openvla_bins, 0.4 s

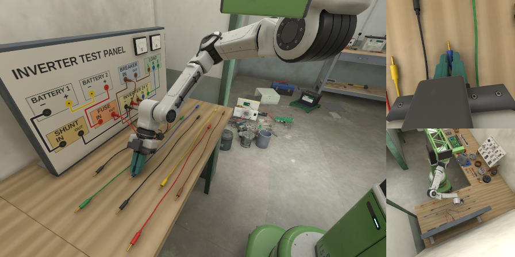R -209 150 640, -26 96 4, -92 -26 30, 10. Base. Camera 518, 5 -82 -57

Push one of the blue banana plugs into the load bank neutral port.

130 111 121 128 134 132 1 128 128 128
